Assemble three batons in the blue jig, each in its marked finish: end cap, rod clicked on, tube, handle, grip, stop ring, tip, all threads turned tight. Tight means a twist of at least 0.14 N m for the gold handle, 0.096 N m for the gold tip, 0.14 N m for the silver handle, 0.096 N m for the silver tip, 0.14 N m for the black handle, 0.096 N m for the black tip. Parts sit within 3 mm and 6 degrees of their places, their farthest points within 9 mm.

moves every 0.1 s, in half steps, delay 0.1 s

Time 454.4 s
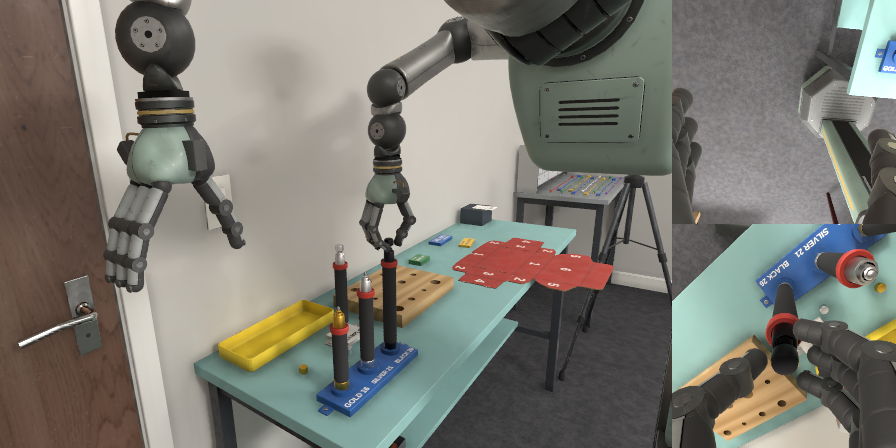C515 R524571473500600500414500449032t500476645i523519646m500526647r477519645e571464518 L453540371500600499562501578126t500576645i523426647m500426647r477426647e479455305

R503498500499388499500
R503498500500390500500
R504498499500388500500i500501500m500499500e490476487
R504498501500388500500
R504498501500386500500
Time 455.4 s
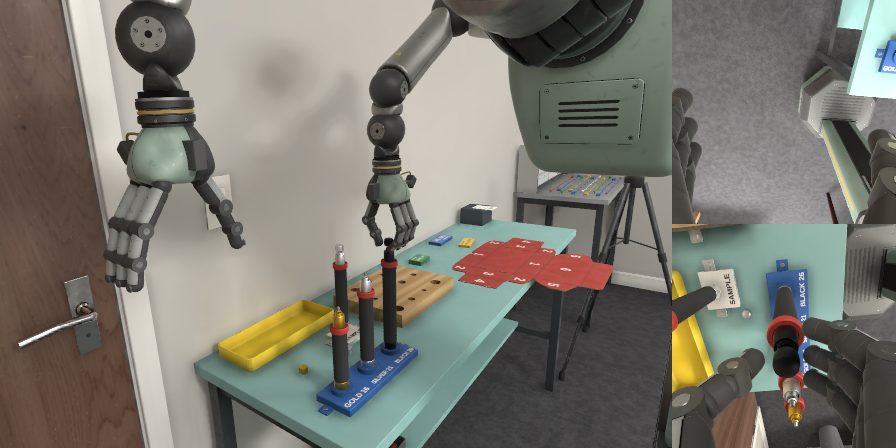C515 R524571473500600500588500453029t500476645i523522646m500523647r477522646e567450511 L453540371500600499562501578126t500576645i523426647m500426647r477426647e479455305

R504498501500388500500
R503498503499388499500e501504504
R501498501499388499500
R503500500499388501500e499500499
R503498500499388501500e503508506
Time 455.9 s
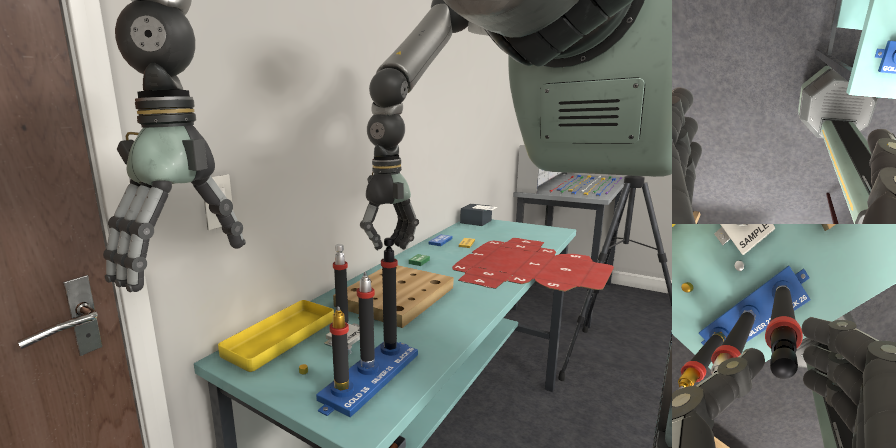C515 R524571473500600500584500555029t500476645i523522646m500523647r477522646e567449511 L453540371500600499562501578126t500576645i523426647m500426647r477426647e479455305

R504498501500388500500
R504498501500386500500e499504499
R503500500500392500500
R503500500500414500500
R503498500500440500500
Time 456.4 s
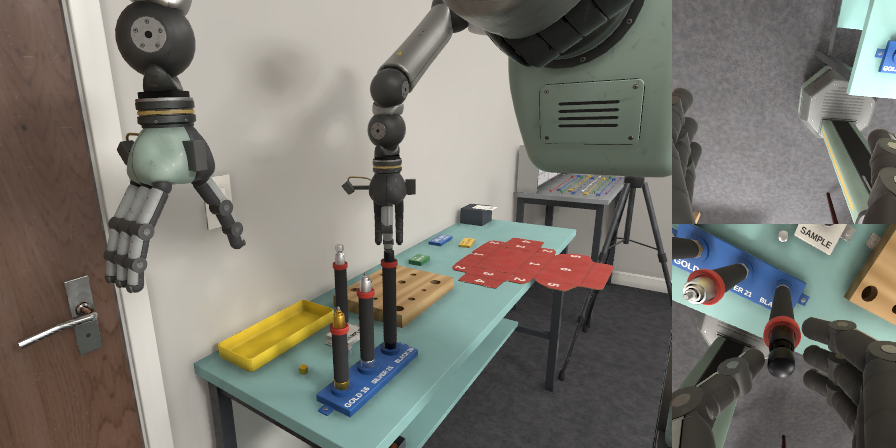C515 R524571473500600500491500600029t500476645i523522646m500523647r477522646e567449511 L453540371500600499562501578126t500576645i523426647m500426647r477426647e479455305

R503498500500468500500
R503498500
hold
hold
R506498497t500504500i500497500m500496500r500497500
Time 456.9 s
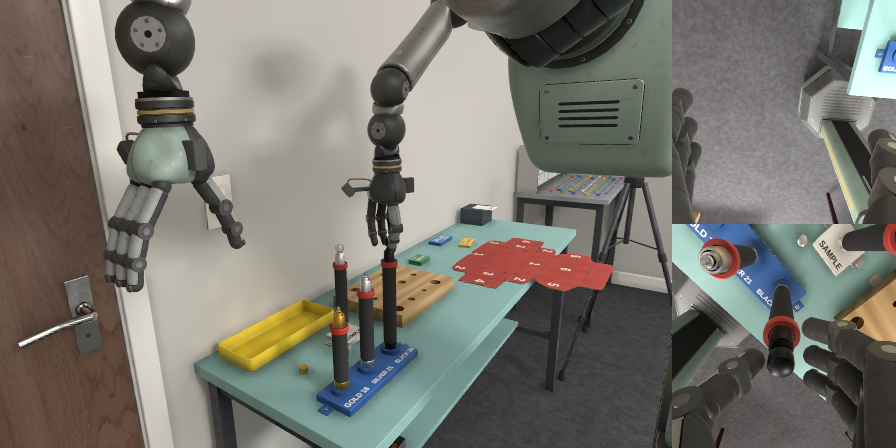C515 R524571473500600500477500597029t500476645i523522646m500523647r477522646e567448510 L453540371500600499562501578126t500576645i523426647m500426647r477426647e479455305

R507498496500502500500t500507500i500493500m500493500r500493500
Rt500510500i500490500m500490500r500490500
R504500499500500500500t500505500i500495500m500494500r500495500
Rt500505500i500495500m500495500r500495500
R503500500500502500500t500506498i500499499m500496498r500499499
